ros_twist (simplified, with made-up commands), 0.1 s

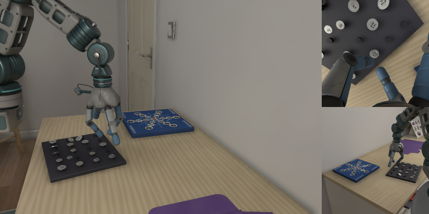R 459 -292 71, 1 0 -100, 100 9 1, 13, tips 0 -16 158, 124 0 138, 0 16 157, -124 0 138. Base. Camera 321 -1077 403, 38 88 -29, 92 -39 3

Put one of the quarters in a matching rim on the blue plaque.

twist: {linear: {x: -0.029, y: -0.013, z: 0.000}, angular: {x: 0.00, y: 0.00, z: 0.00}}
gripper: {position: 0.013}
thumb: {thumb_x: 0.000, thumb_y: 0.000, thumb_z: 0.000}
index: {index_x: 0.000, index_y: 0.000, index_z: 0.000}
middle: {middle_x: 0.000, middle_y: 0.000, middle_z: 0.000}
ring: {ring_x: 0.000, ring_y: 0.000, ring_z: 0.000}
cmd_vel: {linear: {x: 0.000, y: 0.000}, angular: {z: 0.00}}
